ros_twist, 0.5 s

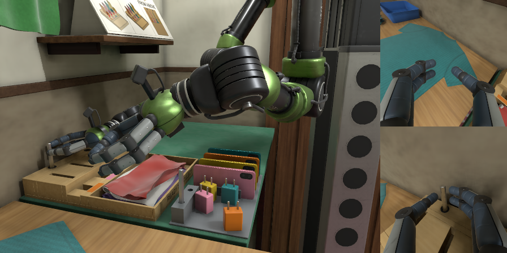R 692 213 99, 91 34 -23, 35 -94 0, 20, tips 0 -19 145, 12 18 146, -12 18 147. L 428 517 200, 73 47 -50, 54 -84 0, 30, tips 0 24 146, 12 -23 147, -12 -23 147. Base. Camera 251 914 350, 10 -96 -25, -99 -11 -1

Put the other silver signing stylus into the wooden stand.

right_twist: {linear: {x: -0.090, y: -0.018, z: 0.026}, angular: {x: 0.00, y: 0.01, z: 0.04}}
right_gripper: {position: 0.022}
right_thumb: {thumb_x: 0.000, thumb_y: -0.002, thumb_z: 0.000}
right_index: {index_x: 0.000, index_y: 0.003, index_z: 0.000}
right_middle: {middle_x: 0.000, middle_y: 0.000, middle_z: 0.000}
left_twist: {linear: {x: 0.000, y: 0.000, z: 0.000}, angular: {x: 0.00, y: 0.00, z: 0.00}}
left_gripper: {position: 0.030}
left_thumb: {thumb_x: 0.000, thumb_y: 0.000, thumb_z: 0.000}
left_index: {index_x: 0.000, index_y: 0.000, index_z: 0.000}
left_middle: {middle_x: 0.000, middle_y: 0.000, middle_z: 0.000}
cmd_vel: {linear: {x: 0.000, y: 0.000}, angular: {z: 0.000}}
